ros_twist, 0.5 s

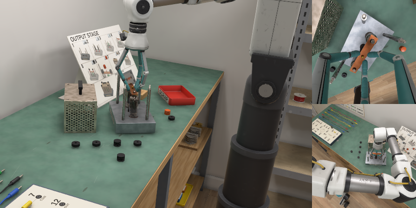R 450 -272 133, 0 0 -100, -86 -52 0, 20, tips 0 -18 198, 11 10 199, -12 10 198. Base. Camera 8 906 560, 27 -89 -36, -94 -32 9

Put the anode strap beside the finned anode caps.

twist: {linear: {x: -0.023, y: 0.092, z: 0.121}, angular: {x: 0.00, y: 0.00, z: 0.00}}
gripper: {position: 0.005}
thumb: {thumb_x: 0.000, thumb_y: 0.000, thumb_z: 0.000}
index: {index_x: 0.002, index_y: -0.001, index_z: -0.001}
middle: {middle_x: -0.006, middle_y: -0.004, middle_z: -0.001}
cmd_vel: {linear: {x: 0.000, y: 0.000}, angular: {z: 0.000}}
